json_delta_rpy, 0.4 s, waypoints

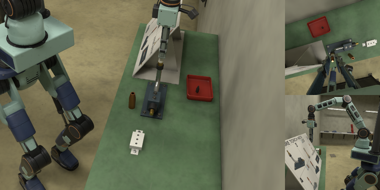R 479 250 193, 0 0 -100, 51 -86 0, 21. Base. Camera 983 -537 828, -43 60 -68, 76 64 8

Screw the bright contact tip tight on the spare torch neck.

{"arm": {"position": {"x": 0.4, "y": -0.3, "z": 0.0}, "rotation": {"roll": 0.0, "pitch": 0.0, "yaw": -0.2}, "grip": 0.00}, "base": {"forward": 0.1, "left": 0.0, "turn_left": 0.0}}
